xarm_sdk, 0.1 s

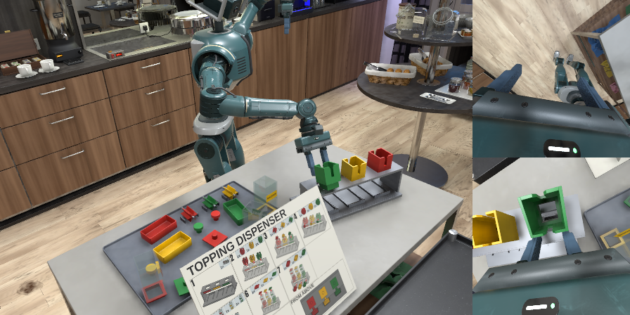R 467 -549 151, 28 -41 -87, -82 -57 0, 40. L 300 292 430, 0 0 -100, 0 -100 0, 110. Base. Camera 425 -1632 831, -19 84 -50, 98 18 -6
right.set_servo_cartesian([467.3, -549.4, 150.6, 179.9, -29.8, -55.3])
right.set_gripper_position(312)
left.set_servo_cartesian([300.2, 291.6, 429.9, 180.0, 0.0, 0.1])
left.set_gripper_position(850)
base.move(0.0, 0.0, 0.0)

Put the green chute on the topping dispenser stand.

right.set_servo_cartesian([467.3, -550.4, 150.6, 180.0, -29.9, -55.4])
right.set_gripper_position(274)
left.set_servo_cartesian([300.4, 291.3, 430.1, 180.0, 0.0, 0.1])
base.move(-0.1, -0.2, 0.0)
